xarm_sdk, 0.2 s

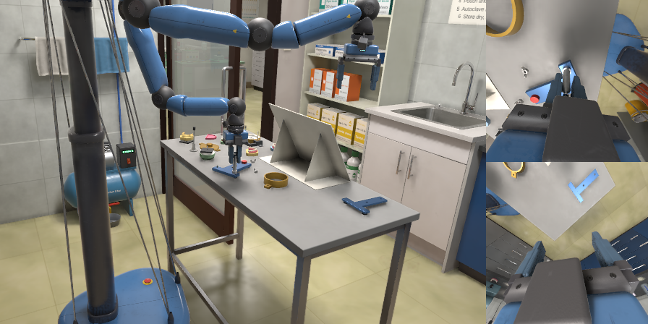R 707 -448 452, 0 0 -100, 94 -35 0, 94. L 444 -41 78, 0 0 -100, -100 0 0, 22. Base. Camera -28 -1563 648, 30 89 -34, 95 -30 4
right.set_servo_cartesian([707.1, -447.6, 451.7, 179.9, 0.0, 69.5])
right.set_gripper_position(850)
left.set_servo_cartesian([444.4, -40.8, 77.6, -179.8, -0.1, -90.3])
left.set_gripper_position(196)
base.move(0.0, 0.0, 0.0)

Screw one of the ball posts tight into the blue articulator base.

right.set_servo_cartesian([707.1, -447.4, 451.7, 179.9, 0.0, 69.5])
left.set_servo_cartesian([444.7, -40.9, 77.2, -179.9, -0.1, -61.8])
base.move(0.1, 0.1, 0.0)
